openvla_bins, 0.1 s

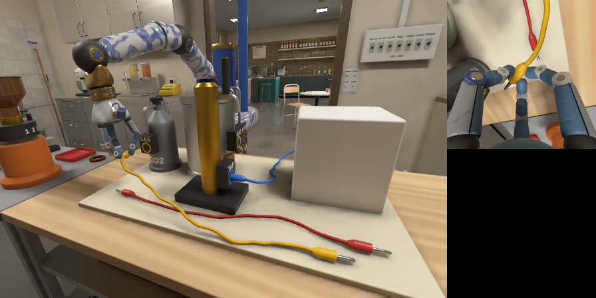R -285 10 591, 15 93 34, -95 23 -20, 15, tips 0 -20 146, 12 8 145, -10 7 145. Base. Camera 1114, -4 -94 -34

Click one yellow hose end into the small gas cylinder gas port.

128 127 130 135 148 128 0 128 128 128 128 128 128 128 128 128 128 128 128
